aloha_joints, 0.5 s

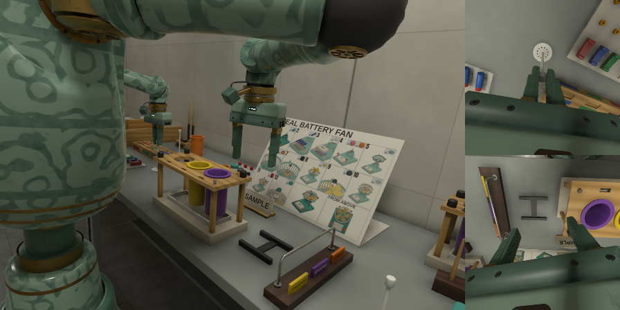R joints 89 63 -96 129 113 -101 83, 353 -253 227, 0 0 -100, -27 96 0, 77. L joints 67 61 -83 97 101 -90 76, 444 357 121, 0 0 -100, -22 98 0, 12. Torso joints 407. Base. Camera -97 -669 395, 66 71 -26, 74 -66 7
[1.175, 1.061, -1.450, 1.688, 1.767, -1.567, 1.332, 0.11, 1.559, 1.092, -1.667, 2.256, 1.973, -1.764, 1.447, 0.70, 0.407, 0.000, 0.000, 0.000]

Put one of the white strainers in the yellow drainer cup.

[1.207, 1.075, -1.445, 1.719, 1.804, -1.613, 1.354, 0.07, 1.551, 1.145, -1.665, 2.262, 1.966, -1.757, 1.424, 0.34, 0.407, 0.000, 0.000, 0.000]
